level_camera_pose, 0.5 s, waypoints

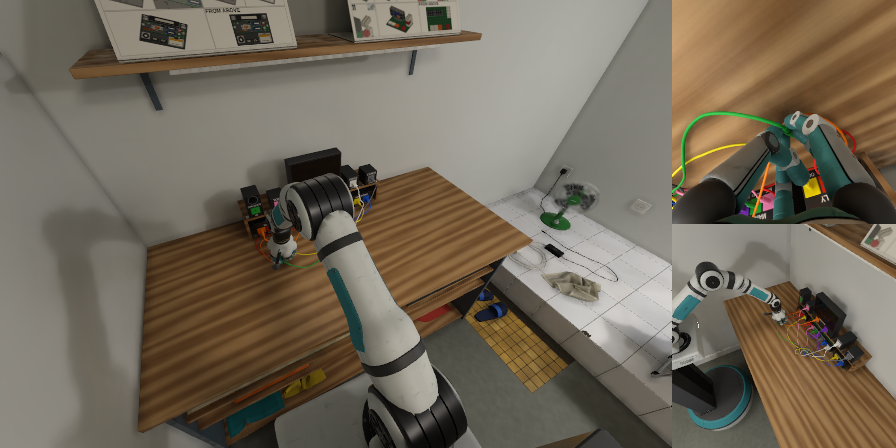R -206 807 665, -10 98 17, -51 -20 84, 26, tips 0 28 100, 12 -2 148, 12 15 148, -10 12 147, -6 -4 146. Base. Camera 835, 0 68 73, 100 0 0
R449702416490598517449480584026t500500500i500500500m500500500r500500500l500500500 B500500500

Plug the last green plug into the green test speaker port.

R449704417487597518446478581010t500500499i494499499m497498499r500501500l496502502
